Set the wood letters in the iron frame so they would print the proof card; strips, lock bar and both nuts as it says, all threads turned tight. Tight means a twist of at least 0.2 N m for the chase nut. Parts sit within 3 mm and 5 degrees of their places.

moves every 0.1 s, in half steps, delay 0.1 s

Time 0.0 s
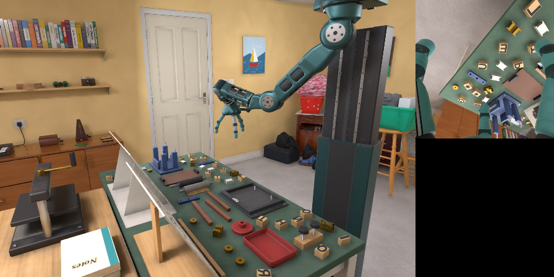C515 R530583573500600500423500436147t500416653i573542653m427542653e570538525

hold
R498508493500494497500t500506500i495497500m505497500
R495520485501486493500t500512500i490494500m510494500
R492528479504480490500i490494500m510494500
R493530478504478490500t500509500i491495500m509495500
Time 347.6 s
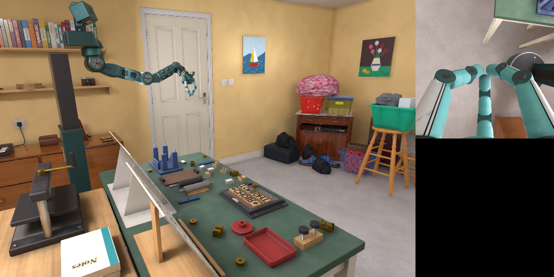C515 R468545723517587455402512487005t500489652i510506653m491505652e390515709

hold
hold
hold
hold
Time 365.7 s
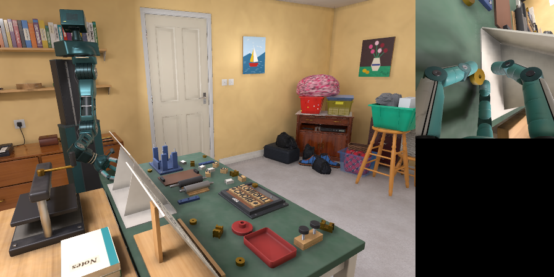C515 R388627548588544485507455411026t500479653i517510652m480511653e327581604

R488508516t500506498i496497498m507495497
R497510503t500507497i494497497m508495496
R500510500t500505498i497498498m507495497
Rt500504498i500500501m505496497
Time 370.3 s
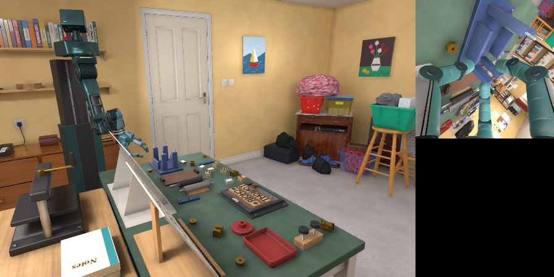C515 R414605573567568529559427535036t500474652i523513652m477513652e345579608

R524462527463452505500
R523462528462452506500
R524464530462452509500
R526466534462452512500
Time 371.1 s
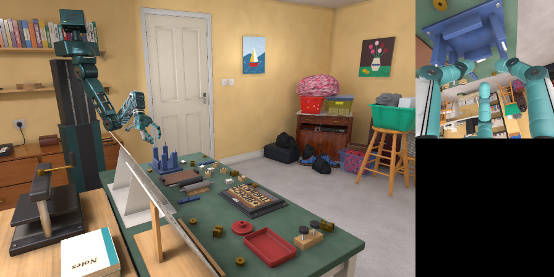C515 R425593587536590524521467592036t500474652i523513652m477513652e360574613

R558496555464452516500
R560502556464452516500
R562506560464452516500
R562508560463452515500
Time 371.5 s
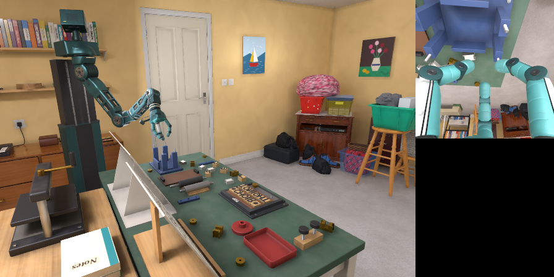C515 R437593598518598509489493599036t500474652i523513652m477513652e369571622

R563510561464452513500
R563512561464452513500
R565514563465454515500
R562518560465454515500
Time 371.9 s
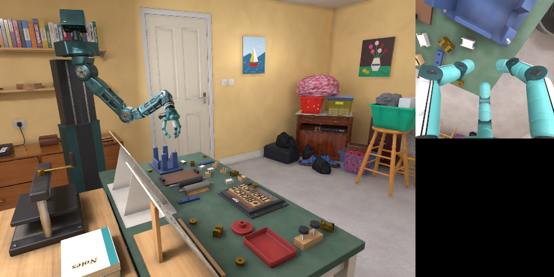C515 R452596611506598483451517585036t500474652i523513652m477513652e378565636

R551516551471460512500
R538512539478470507500
R520506520489484503500
R506502505
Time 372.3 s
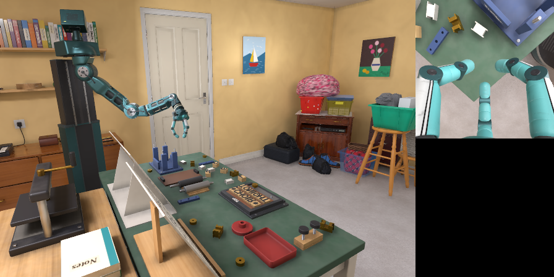C515 R460598620504595468432526568036t500473652i523513652m477513652e382561643

hold
hold
hold
hold
B500500504
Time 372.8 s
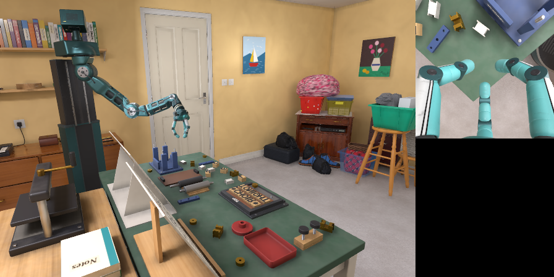C515 R460598619504595468432526568036t500473652i523513652m477513652e382561643

B500500512
B500500521
R500500503 B500500530
B500500539
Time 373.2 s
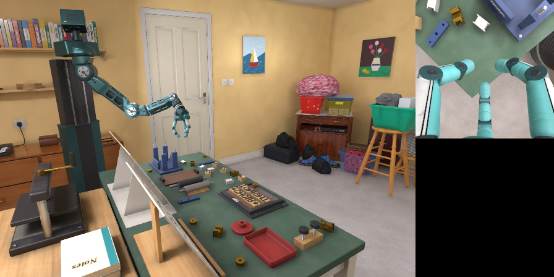C515 R461598626505595469429526565036t500473652i523513652m477513652e382561647

B500500547
B500500553
R499500501 B500500560
B500500566
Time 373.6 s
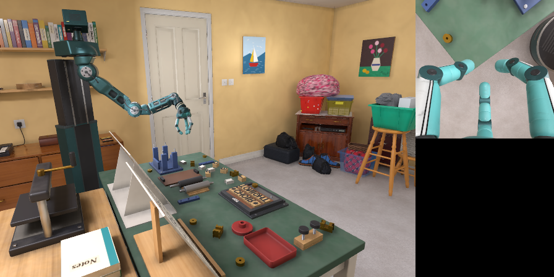C515 R463598645509595470422526556036t500473652i523513652m477513652e381561655

R500500503 B500500571
B500500576
R499500501501498499500 B500500580
B500500582
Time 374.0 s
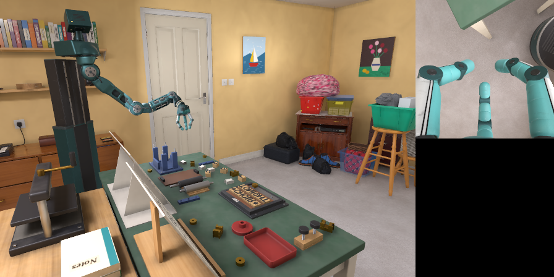C515 R459598683516595473410526536036t500473652i523513652m477513652e377561675

B500500583
R500498500 B500500585
B500500586
B500500584
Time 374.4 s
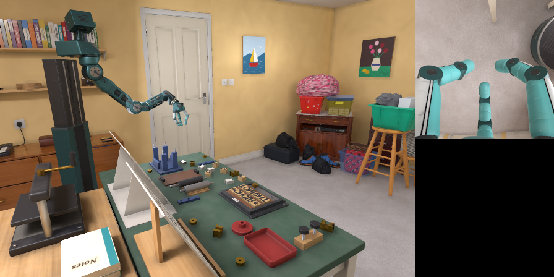C515 R446598719523595478404526513036t500473652i523513652m477513652e368562691

B500500583
B500500579
B500500575
R501500499 B500500571
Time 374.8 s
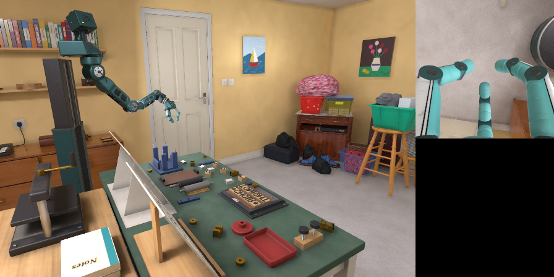C515 R425598751527595484404526490036t500473652i523513652m477513652e356562705

B500500566
B500500559
B500500552
R501498499 B500500545
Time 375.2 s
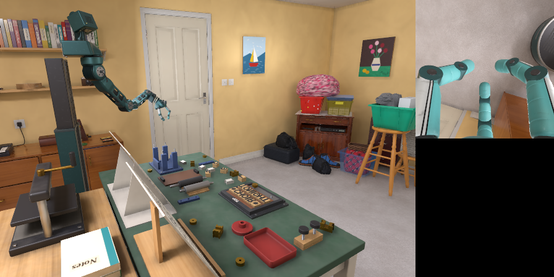C515 R406598769530595489407526474036t500474652i523513652m477513652e347562712

B500500537
R503500497 B500500529
B500500520
B500500511
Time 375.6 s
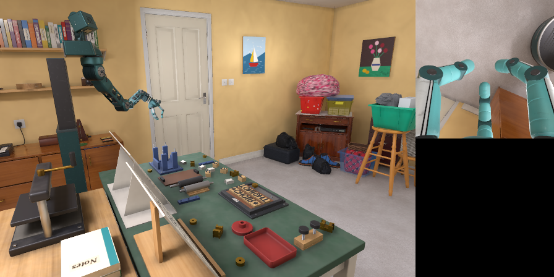C515 R392598780531595492411526463036t500474652i523513652m477513652e340562716

R501500499500502500500 B502500503
B506500500
B513500499
B521500499
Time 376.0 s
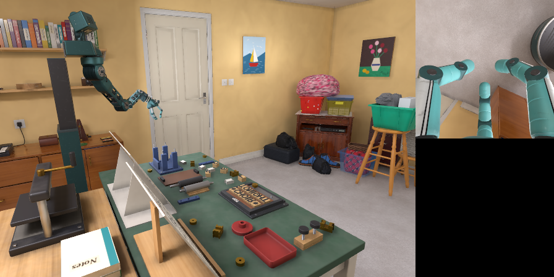C515 R390598782531595493411526462036t500474652i523513652m477513652e340562717

B530500499
B537500500
B543500500
B549500500
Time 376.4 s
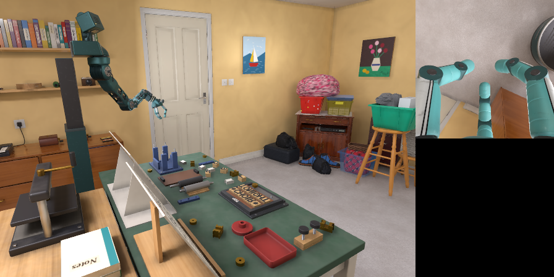C515 R400598787531595493411526462036t500474652i523513652m477513652e350562723

R501500501 B554500499
B560500500
B564500500
B568500500
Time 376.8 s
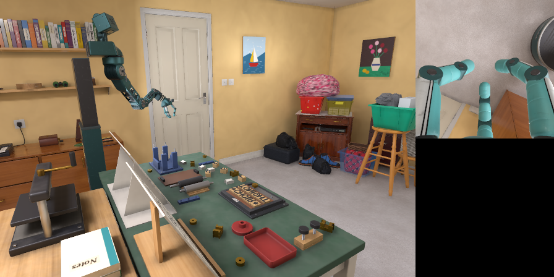C515 R420598798531595493411526463036t500474652i523513652m477513652e369562734

B570500499
B573500499
B574500500
B574500500
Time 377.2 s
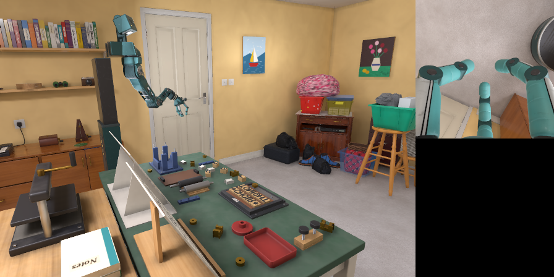C515 R446598813531595493411526463036t500474652i523513652m477513652e395562749

B573500500
B572500500
B570500500
B568500499
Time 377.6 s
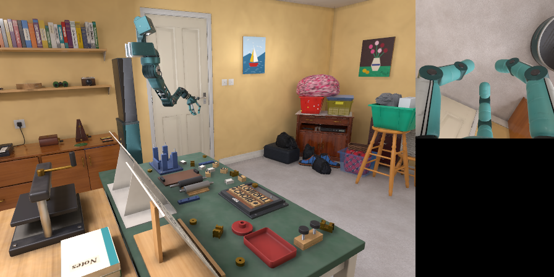C515 R473598828531595493411526463036t500473652i523513652m477513652e422562764

B564499499
B559500500
B554500501
B549500501
